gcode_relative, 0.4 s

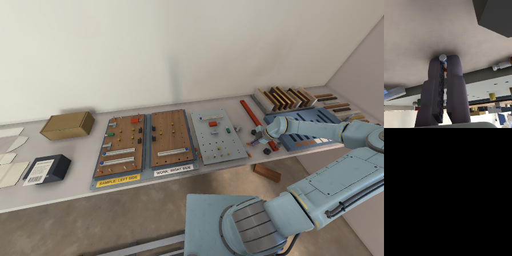R 466 -163 0, 4 42 -91, -99 10 0, 4. Base. Head 2 49. Camera 18 187 656, 65 2 -76, 3 -100 0

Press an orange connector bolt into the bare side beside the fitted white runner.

G91 G1 X-5.4 Y18.0 Z32.1 A-2.1 B7.1 C-3.8 S0.0
